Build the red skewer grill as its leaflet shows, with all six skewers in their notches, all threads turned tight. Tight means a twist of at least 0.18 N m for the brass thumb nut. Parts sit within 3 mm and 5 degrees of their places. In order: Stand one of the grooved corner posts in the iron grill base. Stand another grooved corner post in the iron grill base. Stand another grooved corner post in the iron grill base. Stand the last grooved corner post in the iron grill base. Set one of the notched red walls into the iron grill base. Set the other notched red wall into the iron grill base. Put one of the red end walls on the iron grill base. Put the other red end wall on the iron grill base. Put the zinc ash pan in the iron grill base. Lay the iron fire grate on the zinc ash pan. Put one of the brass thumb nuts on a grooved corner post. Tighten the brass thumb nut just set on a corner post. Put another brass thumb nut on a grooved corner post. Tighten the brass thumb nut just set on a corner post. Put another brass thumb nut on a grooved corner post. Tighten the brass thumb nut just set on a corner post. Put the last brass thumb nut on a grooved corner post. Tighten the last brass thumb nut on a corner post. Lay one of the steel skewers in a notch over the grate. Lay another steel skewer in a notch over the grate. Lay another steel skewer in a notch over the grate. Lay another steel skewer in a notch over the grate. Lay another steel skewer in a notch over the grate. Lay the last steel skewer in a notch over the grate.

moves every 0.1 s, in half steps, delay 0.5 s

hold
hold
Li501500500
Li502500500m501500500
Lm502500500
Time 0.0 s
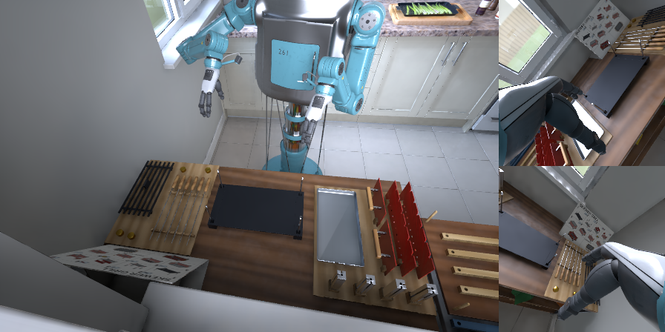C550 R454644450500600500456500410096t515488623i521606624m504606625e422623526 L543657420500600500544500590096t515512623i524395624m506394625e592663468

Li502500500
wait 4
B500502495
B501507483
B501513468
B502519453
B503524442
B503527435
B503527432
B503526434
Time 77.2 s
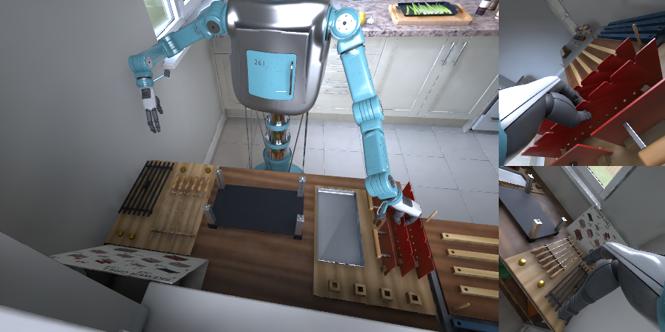C550 R392658450500600500509500400096t515488623i521606624m504606625e397623543 L617708352510600498402510516000t516459624i522448625m507448625e594645428

hold
R507500489500500498500t500505501i500495501m500494500 L498482498500502500500t505468483
R517500474498502496500t500511501i500489501m500489500 L498466498
R529498455499504492500t500511501i500488501m500488500 L500442498498504500500
R540498442499506488500t500512500i500488500m500488500 L502428502500508500500
R548496431497506488500t500512500i500489500m500488500 L502408502500516500500e546492517
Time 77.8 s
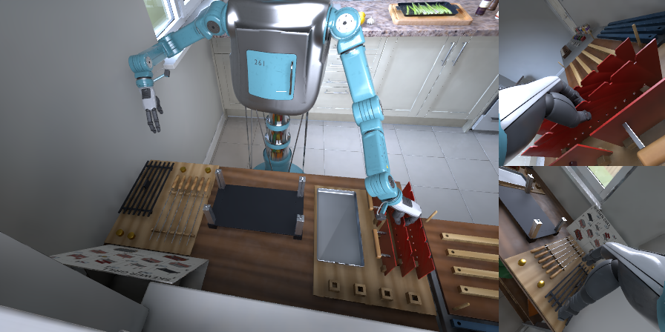C550 R392658450500600500509500400096t515488623i521606624m504606625e397623543 L617708351510600498402510516000t516459624i522448625m508448625e593644428

R550498427497506486500t500512500i500489500m500488500 L500396500500522500500e553486516
R550498427497506486500t500513500i500489500m500488500 L494390501502528500500e551482513
R550496427496506485500t500511500i500489500m500488500 L484392502502532500500e545480511
R550496425495506487500t500510500i500488500m500488500 L460410502500536500500e529484507
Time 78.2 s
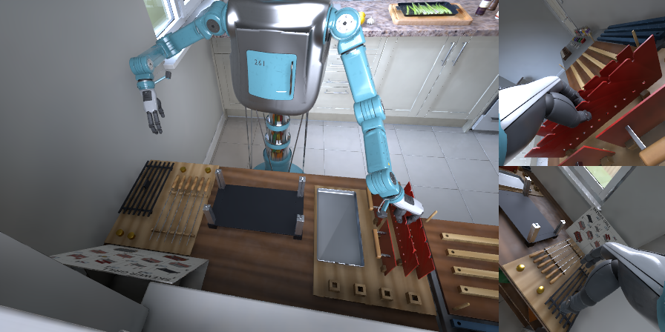C550 R396658444503600500508500400083t515497624i521595626m504596625e395622539 L617702351510600497402510518000t516459624i522448625m508448625e596645429

R550498427497506488500t500509500i500489500m500489500 L431438503500536500500t505468483m497514492e510494503
R550498427497506486500t500508500i500494500m500495500 L407466504502534502500e490506497
R550498427497506486500t500503500i500497500m500497500 L393484505502532502500t506468483m498513493e477512493
R550498427495506487500t500503500 L387494504500532500500m502511495e469514493
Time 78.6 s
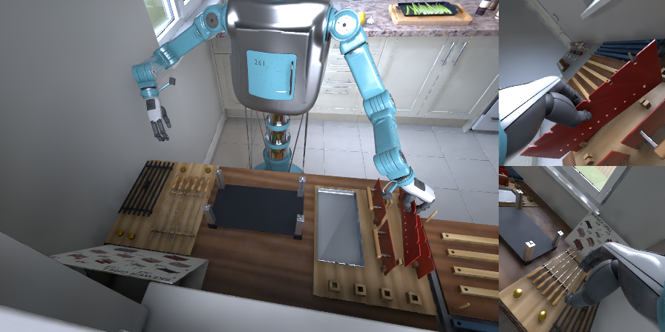C550 R407657429513599499503498400055t515512624i521581626m504582625e395628523 L616682351509600496406510533000t516459624i522448625m508448625e606643433

R550496427495506487500t500503499i500496499m500497499 L387496504500532500500m503509496e465512490
R552496427495506487500t500502500i500499500m500499500 L389498506500532500500e463512490
R550496427495506487500 L389496506500532502500e461510488
R550498427495506487500 L387496506502532502500e457508485
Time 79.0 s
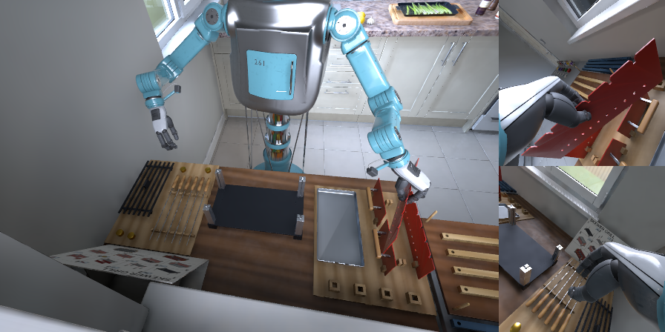C550 R418657413523597496499497400031t515523625i521568626m504569625e400635507 L603669352508600494417510556000t516459624i522448625m503448625e609641434

R550498429495506487500i500501500 L387496504500532500500e454506483
R550498427495508487500 L387496506500530500500t503468483i497522489m501509494e451504485
R552498427495508487500 L389496506500530502500e449504485
R550496431495506487500 L389496504500532502500e449502485
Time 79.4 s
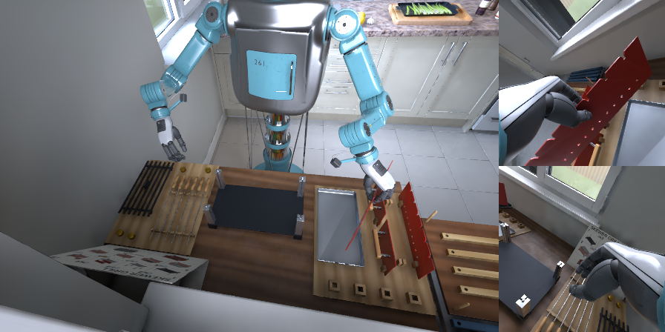C550 R427656399530595494495495400025t515526624i521566625m504567625e407638491 L582669353507600493431510571000t517459624i522448625m504450625e601644432

R545498436495506487500 L389496506500532500500e447498484
R536498449497506490500 L387494506500532500500
R524500466497504494500 L387494506500532502500
R510500483 L389496506500532502500
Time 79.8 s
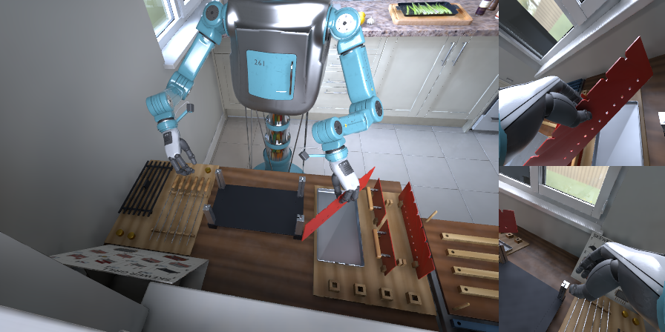C550 R440655381540591489489493401026t515526625i521567626m504567625e417638478 L555669354505600492451510587000t517459624i522448625m504449626e591646429

L389496506500532500500
R500498500 L389494506500532500500
L389494504500530502500
L397496505500528502500e445478488
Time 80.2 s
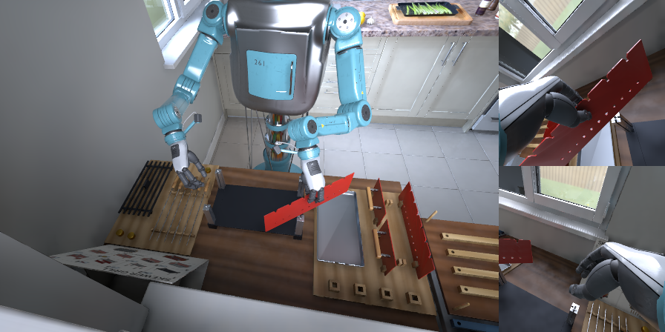C550 R449655368547587486485492401026t515526625i521567626m504567625e425635468 L535669355503600491470510595000t517459624i522447626m503449625e580646426

L411496505500526502500
L433494503500520502500t502468483i497523488
L455494503500514500500
L479496504
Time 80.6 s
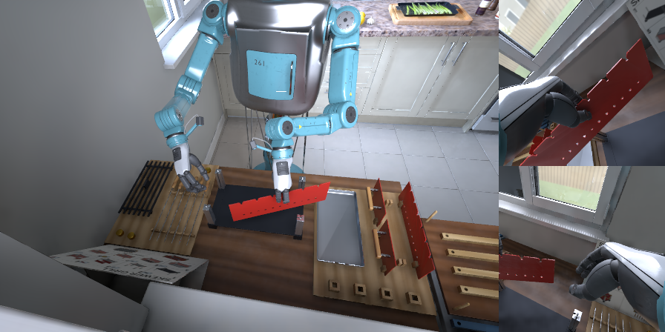C550 R451655365548586484483491402026t515526625i521567626m504567625e427635466 L508669357501600491496509600000t517459624i522447626m503449625e566644423

L496496502
L500496500500500502500
L500494500
hold
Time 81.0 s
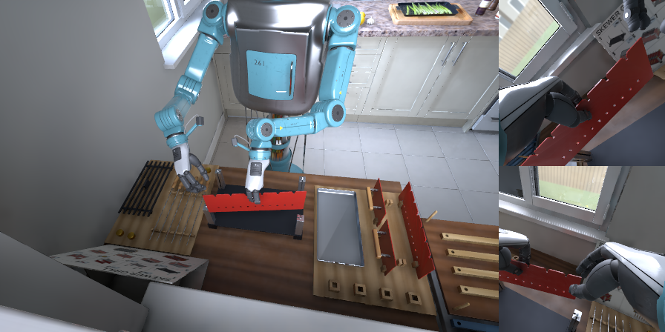C550 R451655365548586484483491402026t515526625i521567626m504567625e427635466 L490669358499600491512509599000t517459624i522448626m503449625e556639422

hold
hold
L502496504
hold
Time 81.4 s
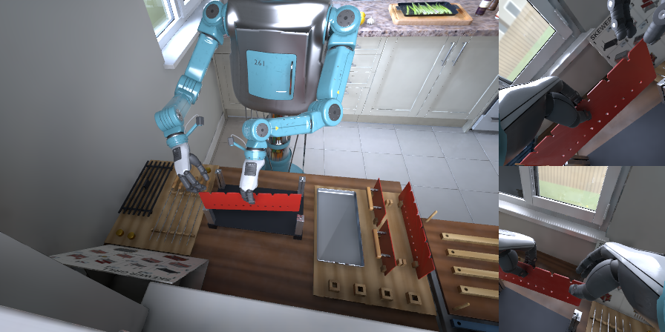C550 R451655365548586484483491402026t515526625i521567626m504567625e427635466 L486669358499600491517509598000t516459624i522448626m503449625e554639422

hold
hold
hold
hold
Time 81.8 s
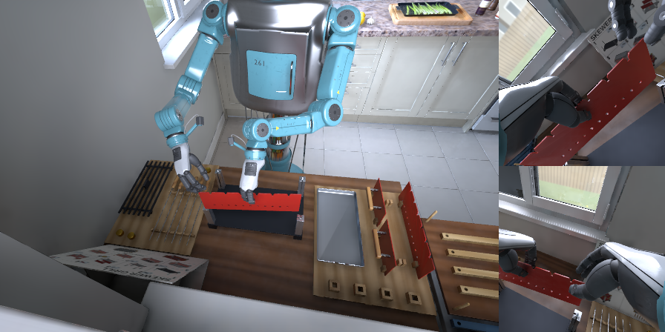C550 R451655365548586484483491402026t515526625i521567626m504567625e427635466 L486669358499600491517509598000t516459624i522448626m503449625e554639422

hold
R497510492
R496520483 Lt501468484i497524488m502510495
R497536486
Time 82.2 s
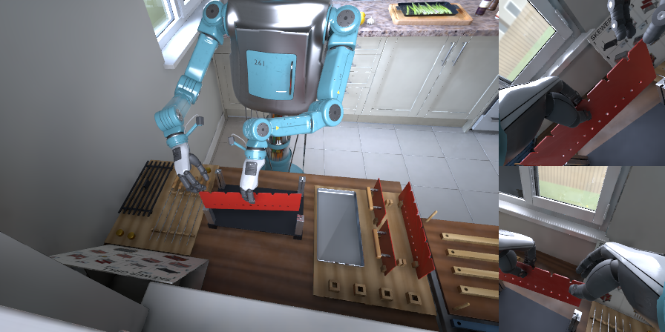C550 R451655365548586484483491402026t515526625i521567626m504567625e427635466 L486669358499600491517509598000t516459624i522448626m503449625e554639422

R499548492t500503500i500497500m500497500
R498548498t500506500i500494500m500495500
R500536500m500495500
R502518502t500501500i500494500m500495500
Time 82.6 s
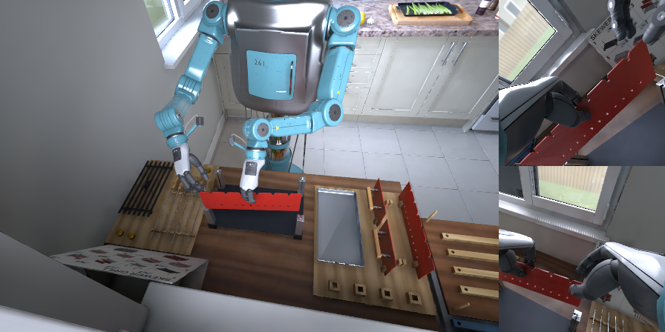C550 R451655364548586484483491402026t515526625i521567626m504567625e427635466 L486669358499600491517509598000t516459624i522448626m503449625e554639422

R501506506t500498500i500494500m500495500
R501500510i500494500m500495500
R501500514i500494500m500495500
R501498512i500494500m500494500
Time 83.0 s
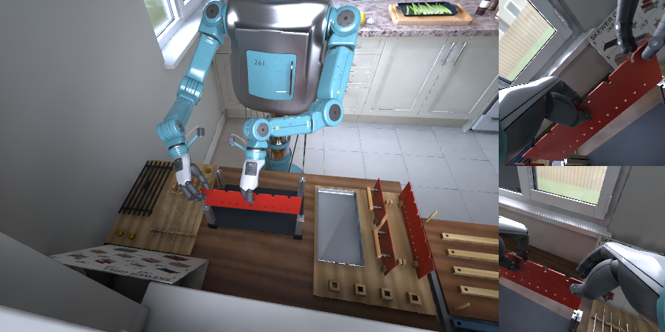C550 R450664362548586484484491402021t515528625i521565626m504565625e430635465 L486669358499600491517509598000t515460624i521449626m506448626e554639422

R501500510i500494500m500494500 Lt504467483i498522488
R501500508t500503499i500498499m500499499
Rt500508498i500495498m500499499
Rt500503500i500499500m500498500
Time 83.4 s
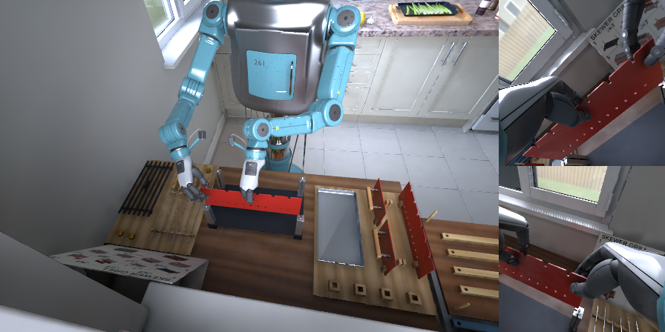C550 R450667363548586484483491402014t515529625i521558626m504559626e430637466 L486669358499600491517509598000t515460624i521449625m506448626e554639422

Rt500504500
Rt500500501m500501500
Rt501508499i499495498m500498499
Rt501513496i499491496m500495498
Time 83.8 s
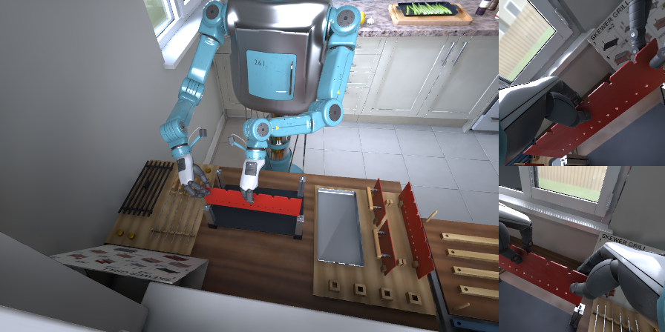C550 R450667365548586484483491402008t515529625i521552626m504553626e429638468 L486669358499600491517509598000t515460624i521449625m506448626e554639422

Rt501510497i500495498m500497499
Rt500499499i500507500m500509501
Rt500487500i501521502m500518501
Rt499483501i500518500m500522501
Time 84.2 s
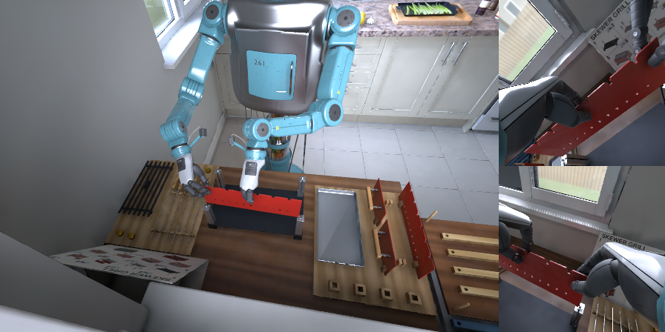C550 R450667365548586484483491402002t515534624i521551626m504551625e429638468 L486669358499600491517509598000t515460624i521449625m506448626e554639422

Rt500485501i500518499m500517500
hold
Rt500497500i500505500
hold
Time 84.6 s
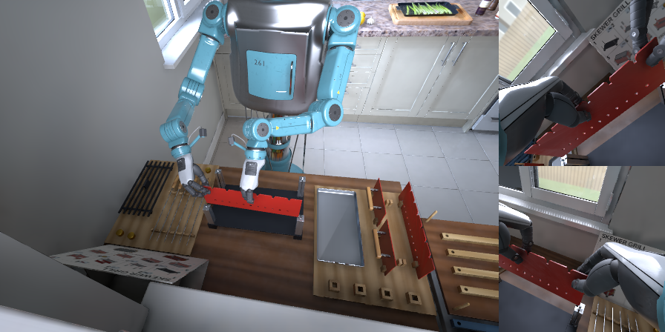C550 R450667365548586484483491402000t516537624i521551625m504551625e429638468 L486669358499600491517509598000t515460624i521449625m506448626e554639422

hold
Lt505467483i498521489
R500494502
R500482502
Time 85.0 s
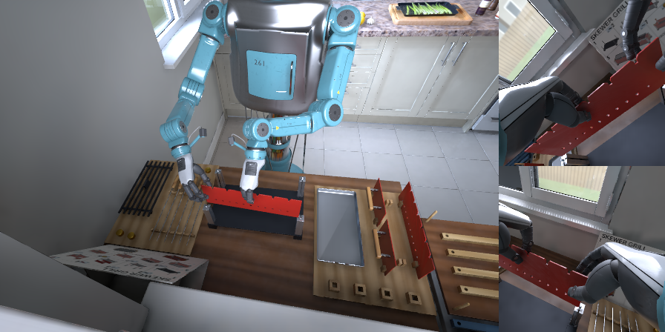C550 R450667365548586484483491402038t515520624i521573625m504573625e429638468 L486669358499600491517509598000t515460624i521449625m506448626e554639422

R500466502
R500450500
R500450500
R500460500
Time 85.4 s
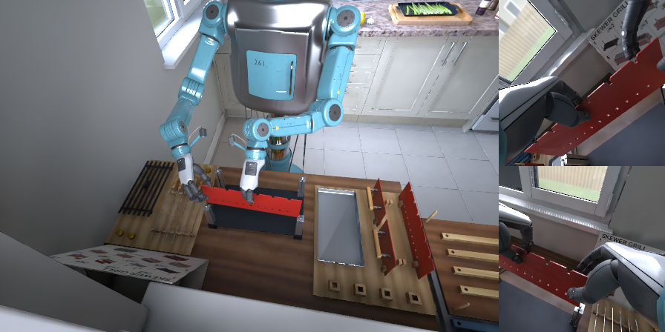C550 R450667365548586484483491402040t515519624i521574626m504575625e429638468 L486669358499600491517509598000t515460624i521449625m506448626e554639422

R500474502
R500488502
hold
hold
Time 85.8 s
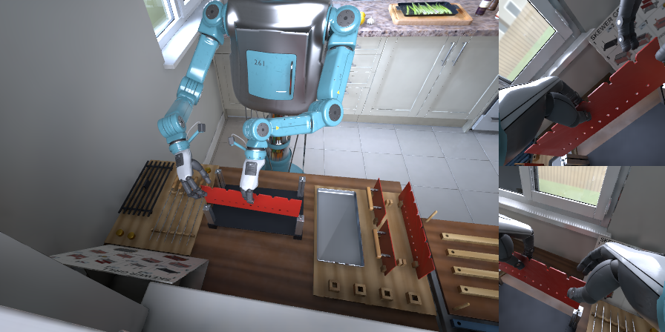C550 R450660365548586484483491402040t515519624i521574626m504575625e428637467 L486669358499600491517509598000t515460624i521449625m506448626e554639422

hold
hold
Lt506467483m499512494
hold
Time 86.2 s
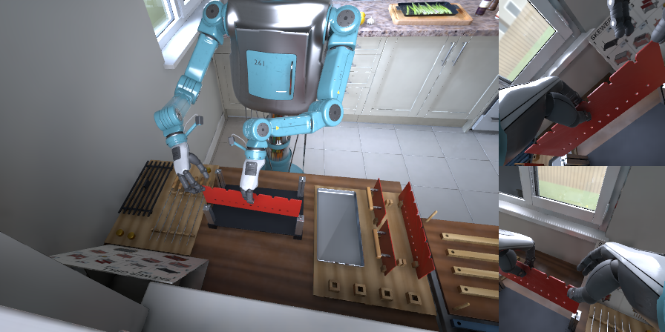C550 R450654365548586484483491402040t515519624i521574626m504575625e427635466 L486669358499600491517509598000t515460624i521449625m506448626e554639422

hold
R503510506
R505522509
R503538508
R502546504t500504500i500496500m500497500
R502544502t500506500i500494500m500495500
R500532502t500506500i500494500m500495500
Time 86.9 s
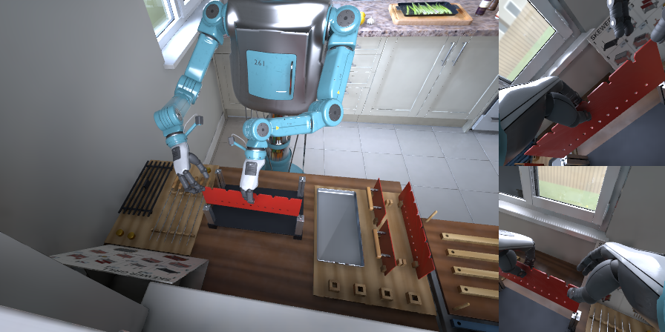C550 R450654365548586484483491402040t515519624i521574626m504575625e427635466 L486669358499600491517509598000t515460624i521449625m505448626e554639422

R500516500t500505500i500494500m500495500
Rt500504500i500494500m500495500
R500500496t500504500i500494500m500495500
R498500496t500504500i500494500m500495500
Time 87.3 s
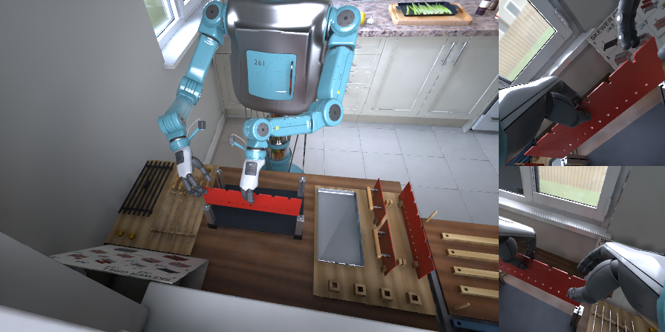C550 R451661366548586484483491402039t515520624i521573626m504574625e428638469 L486669358499600491517509598000t515460624i521449625m505448626e554639422

R498498496t500504500i500494500m500495500
Rt500504500i500494500m500495500
R500498498t500505500i500493500m500495500
Rt500505500i500493500m500495500
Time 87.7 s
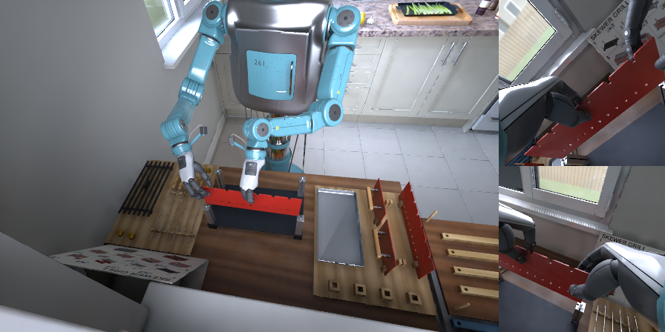C550 R451666366548586484483491402025t515527624i521565626m504567625e429639469 L486669358499600491517509598000t515460624i521449625m505448626e554639422

Rt500505500i500494499m500495500
Rt500505500m500495500
Rt499505500m500495500
Rt500501499m500500499
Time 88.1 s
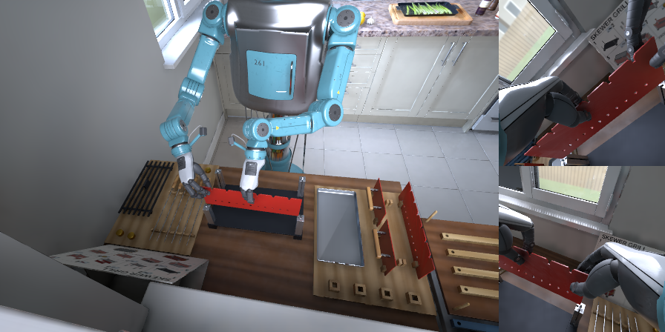C550 R451666365548586484484491402014t515531624i521558626m504561625e429639468 L486669358499600491517509598000t515460624i521449625m505448626e554639422

Rt500506498i499493498m500499499
Rt501511495i498489496m500498498
Rt501515494i498488495m500496498
hold
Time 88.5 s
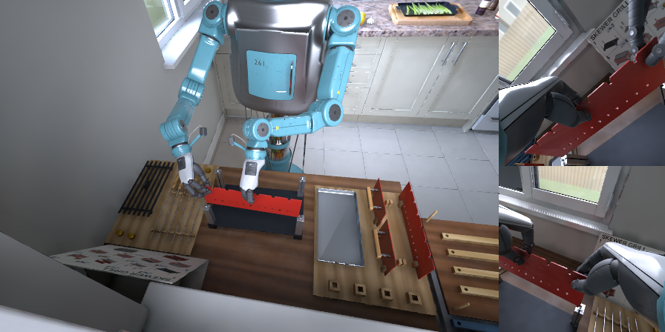C550 R451666365548586484483491402003t516536625i521552626m504556625e429638468 L486669358499600491517509598000t515460624i521449625m505448626e554639422

Ri500488495
Ri500487495
hold
hold
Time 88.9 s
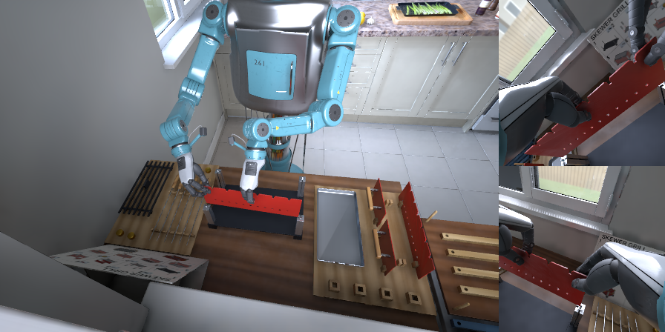C550 R451666365548586484483491402000t516538624i521551626m504552624e429638468 L486669358499600491517509598000t515460624i521449625m505448626e554639422

hold
hold
hold
R500502500 L500498500
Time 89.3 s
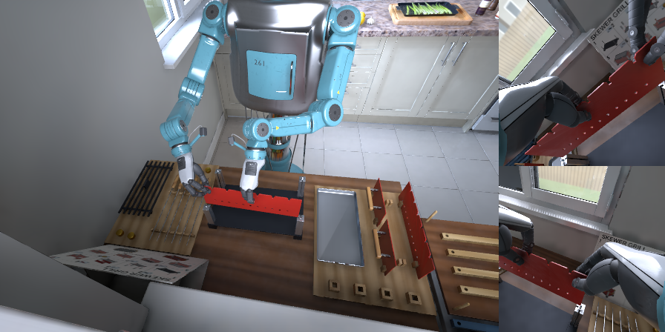C550 R451666365548586484483491402000t516539624i522551626m504552624e429638468 L486669358499600491517509598000t515460624i521449625m505448626e554639422

R500506500 L500500500
R500508500 L500502500
R500510500 L500502502
R500508498 L500502502
R500508498 L500502500
R500508498 L500502500
R500510500 L500504500
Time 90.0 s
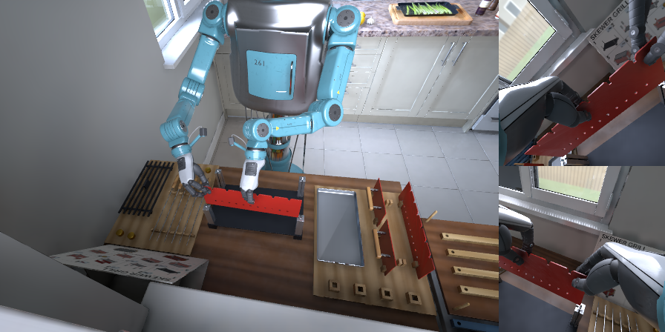C550 R451666365548586484483491402000t516539624i522551626m504552624e429639468 L486670358499600491517509598000t515460624i521449625m505448626e554639422

R500508500 L500504502
R500508500 L500504502
R502506500 L502504500
R504506500 L502504500
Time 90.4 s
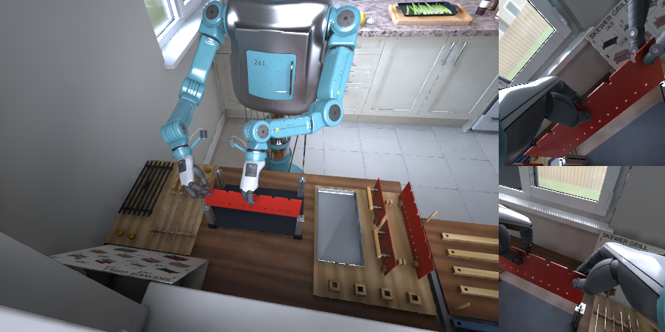C550 R451668364548586484483491402000t516538624i522551626m504552624e430639468 L486671358499600491517509598000t515460624i521449625m505448626e554639422

R504506500 L504502500
R502508500 L502502500
R500510502 L502502500
R500510502 L500502502
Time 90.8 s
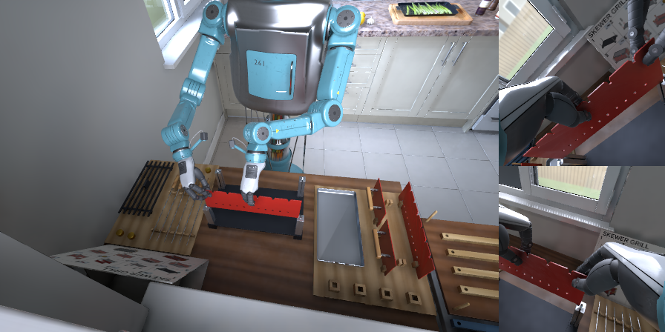C550 R451670364548586484483491402000t516538624i522551626m504552624e430639468 L486673358499600491517509598000t516460624i521449625m505448626e554640423

R498510502 L498502502
R498510502 L498502500
L498500500
R500502500
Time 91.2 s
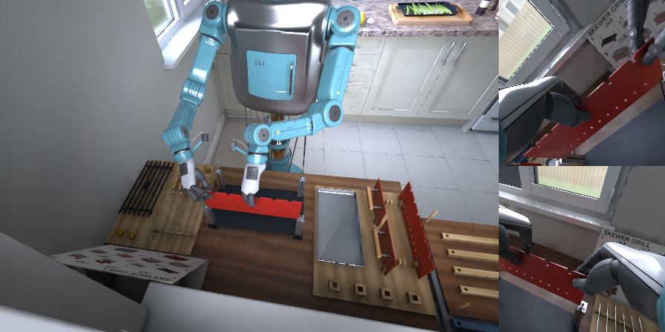C550 R451671364548586484483491402000t516538624i522551626m504552624e431639468 L487674358499600491517509598000t516460624i521449625m505448626e555641423

hold
hold
hold
hold
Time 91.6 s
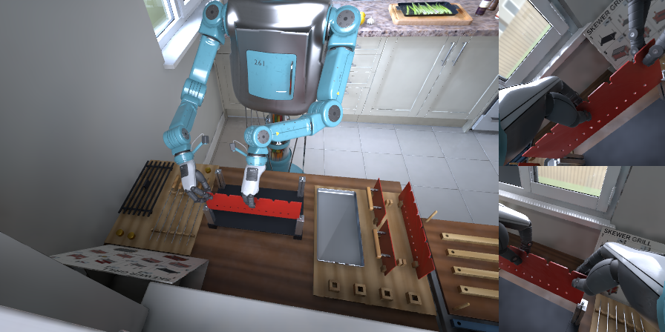C550 R451674364548586484483491402000t516538624i522551626m504552624e431640468 L487676358499600491517509598000t516460624i521449625m505448626e554641424

R500500502
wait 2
R500498500t500507498i498493497
Rt500499500i500499500m500499500 L500496502
Ri500501500m500501500 L500504502
R502496502t500499500i501502500m500502500 L500514502
R502484502t500499500i501505501m500503500 L500526502
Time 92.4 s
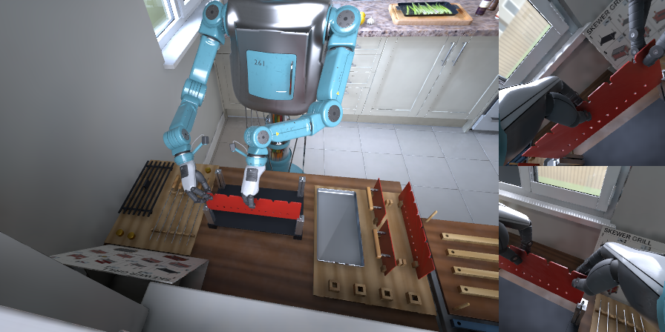C550 R451674364548586484483491402000t516538624i522551626m504552624e431640468 L487676358499600491517509598000t516460624i521449625m505448626e554641424

R499472506t500498499i500505500m500504500 L498536502t507466482i498520490m500512493
R502460522t500491500i500514500m500510501 L496546502
R506456543t500489500i499518498m500512501 L496554502
R509462563t500493500i499514498 L500556502
R512470578t500497500i499506499m500505501 L502554502
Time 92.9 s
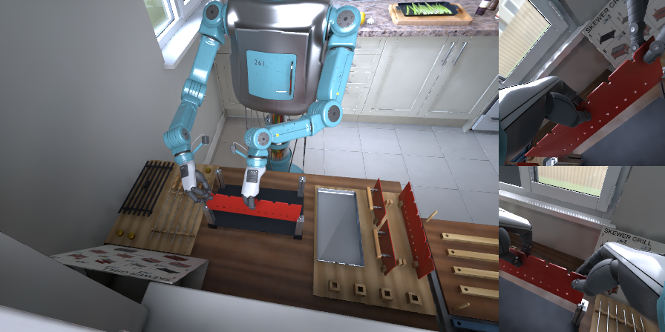C550 R451674364548586484483491402001t516536624i522551626m504553624e431639468 L487679358499600491516509598000t515460624i521449625m505448626e554641424

R513476584 L500544502
R513478584 L500532502
R513476584m500501500 L500522502
R513476582 L502516500
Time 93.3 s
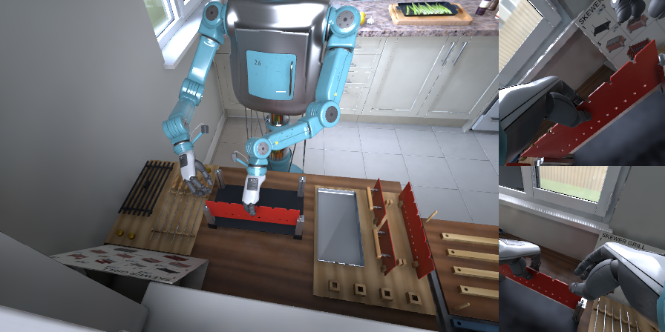C550 R452665370548586484483491402022t516527624i522564625m504564625e428641471 L486690358499600491517509598000t516460624i522449625m504448626e553643426

R514478580 L500506500
R512480574
R508486557
R506490537
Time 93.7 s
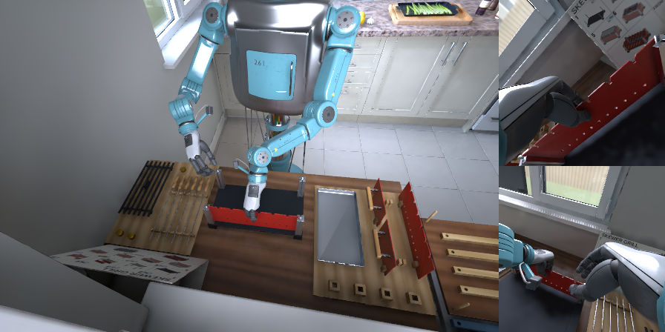C550 R454661385548586483483490402026t516526624i521567625m504567625e423647484 L486699359499600491517509598000t516460624i522449625m504448626e552644428

R504494519
R501498506
hold
hold
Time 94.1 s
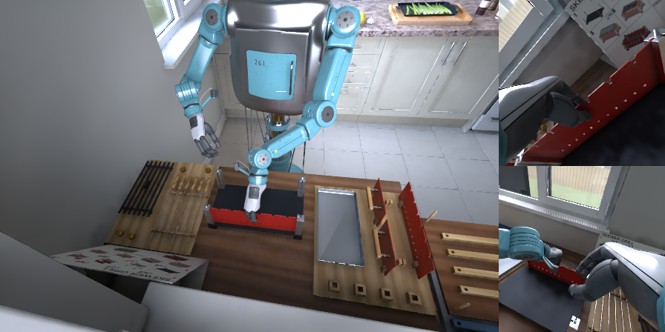C550 R457656402548586483483490402026t516526624i521567625m504567625e419650496 L486701358499600491517509598000t516460624i522449625m504448626e551644429

L500502500t503482493i499511495m500506497
L500500500t501500500i500501500m500501500
Lt500501500i500499500m500499500
L500498500t500501500i499498500m500498500
L500486500t500501499i500498499m500498499
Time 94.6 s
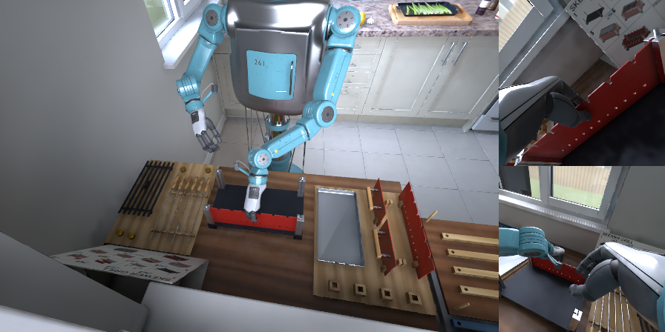C550 R458655407548586484483491402026t516526624i521567625m504567625e418651500 L486701359499600491517509598000t516460624i522449625m504448626e551645429

L500468500t500502500i500497500m500497500e511494491
L500444500500496500500t500508500i500491500m500491500e512492485
L506426501500492500500t500508500i499491500m500491500
L530428499500482500500t500505500
L561444496500472500500
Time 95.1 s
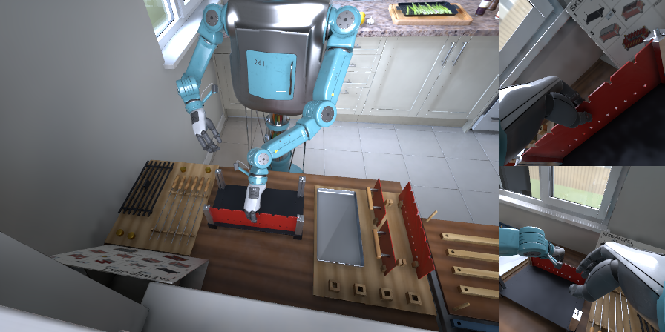C550 R458655407548586484483491402026t516526624i521567625m504567625e418651500 L486701358499600491517509598000t516462625i522447626m504447626e551644429

L589470495502466498500
L605492495502468498500
L611500494500468498500
L613502494500468500500e565514509
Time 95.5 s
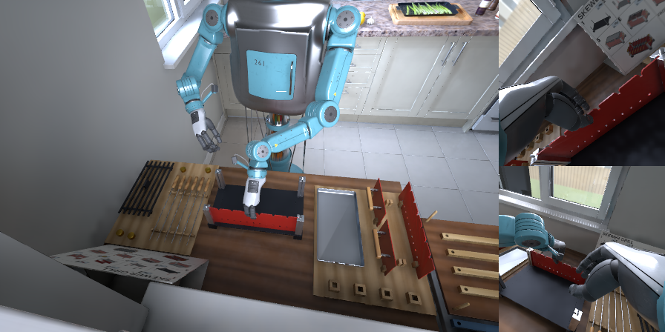C550 R458655407548586484483491402026t516526624i521567625m504567625e418651500 L487690359498600491514509599014t516468625i522440625m504439626e553644426

L611502494500468500500e563508509
L611502494500470498500
L611500494500470498500
L611500494500470498500
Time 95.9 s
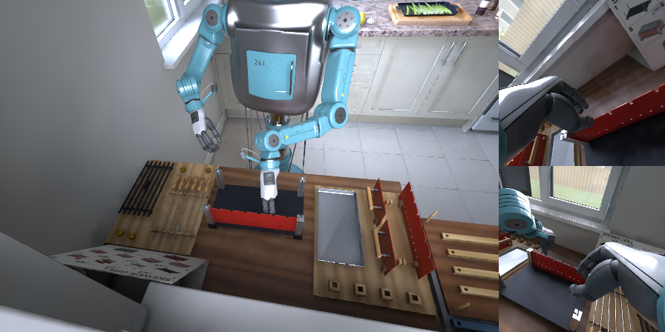C550 R458655407548586484483491402026t516526624i521567625m504567625e418651500 L503682358500600491492509599019t516470625i521437625m504437626e563646427

L611500494500468500500
L611502494500468500500
L611500494500470498500e551494507
L609500493500470498500e550490507
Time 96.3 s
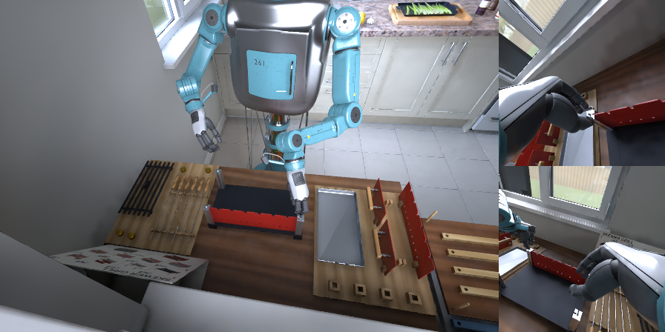C550 R458655407548586484483491402026t516526624i521567625m504567625e418650500 L527682356502600491470509595019t516470625i521437625m504436626e576649429

L611500496500468500500e545492509
L611500496500468500500e541492508
L611502494500470498500e540490506
L609500493500470498500e536486506
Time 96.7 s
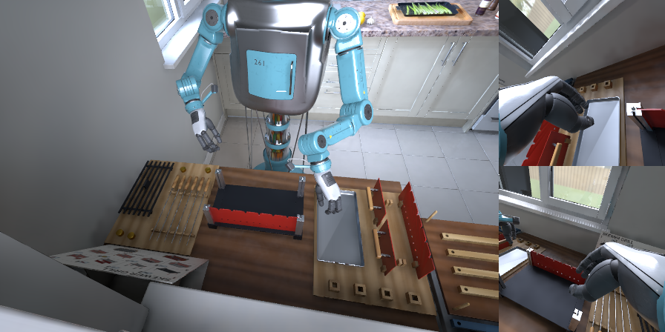C550 R458655407548586484483491402026t516526624i521567625m504567625e418651500 L551682355504600492449509586019t516470625i521437625m504436626e587650432

L611500494500470500500
L611500494500470500500
L611500494500468500500
L609502495500468498500
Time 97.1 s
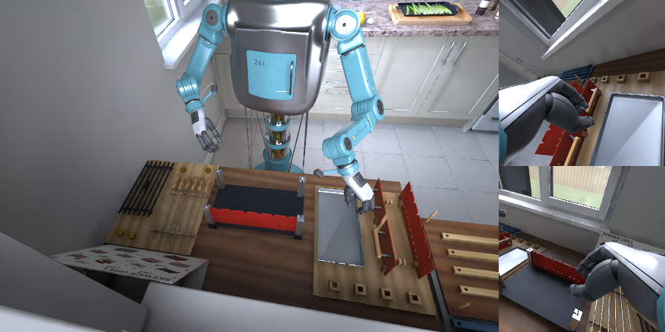C550 R458655407548586484483491402026t516526624i521567625m504567625e418651500 L575682353506600493431509572019t516470625i521437625m504436626e597648434

L609508493500468498500
L603518495500466500500
L583532495498468500500
L559546496498472498500
